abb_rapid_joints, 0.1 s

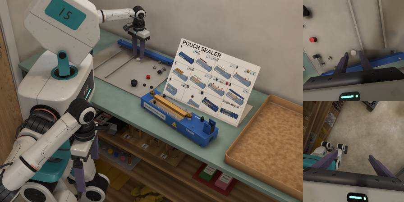R joints 160 78 -117 125 -53 116 -127, 261 -340 265, 0 0 -100, 0 -100 0, 128. L joints 81 110 -86 78 -86 87 24, 208 714 48, 0 -1 -100, -83 56 -1, 42. Torso joints 344. Base. Camera 581 -1134 1250, -12 77 -63, 98 18 3
T_ROB_R: MoveAbsJ [160.1,77.9,-116.7,125.1,-52.7,115.7,-127.5], vmax, fine, tool0;
T_ROB_R: g_MoveTo 128.0;
T_ROB_L: MoveAbsJ [80.7,109.9,-85.5,77.6,-85.6,86.6,24.0], vmax, fine, tool0;
T_ROB_L: g_MoveTo 41.9;
Set_torso [343.6];
Set_base [0.0,0.0,0.0];

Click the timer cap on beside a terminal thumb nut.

T_ROB_L: MoveAbsJ [80.6,109.9,-86.0,78.1,-85.7,85.8,24.4], vmax, fine, tool0;
Set_base [0.0,0.1,0.0];
